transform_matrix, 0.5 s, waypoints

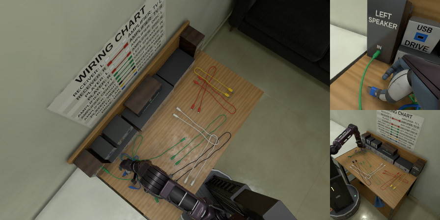R 302 -565 38, 48 15 -86, 31 -95 0, 13, tips 12 21 104, 12 58 105, 5 36 62, -8 34 55, -18 33 50. Base. Camera 81 -462 1240, -15 -19 -97, -79 62 0
matrix: 0.823 0.305 0.479 0.302 0.264 -0.952 0.154 -0.565 0.503 0.000 -0.865 0.038; gripper: 0.013; thumb: 0.012 0.021 0.104; index: 0.012 0.058 0.105; middle: 0.005 0.036 0.062; ring: -0.008 0.034 0.055; little: -0.018 0.033 0.050
base: 0.000 0.000 0.000

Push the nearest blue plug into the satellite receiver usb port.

matrix: 0.828 0.288 0.481 0.309 0.250 -0.958 0.143 -0.575 0.502 0.002 -0.865 0.022; ring: -0.008 0.034 0.056; little: -0.017 0.033 0.050
base: 0.000 0.000 -0.001
